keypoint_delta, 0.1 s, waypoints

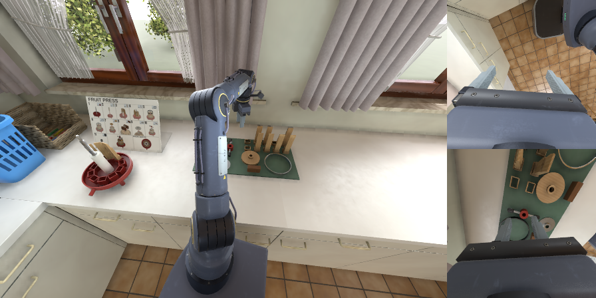R 89 471 649, 0 100 0, 26 0 -97, 42. L -505 279 -106, 1 100 0, 86 -1 -51, 110. Base. Head -74 46. Camera 663, 0 72 69, 100 0 0

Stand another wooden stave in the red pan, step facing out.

R578501497540500499461501504 L500500500500500499500500498 B500500500 E505500
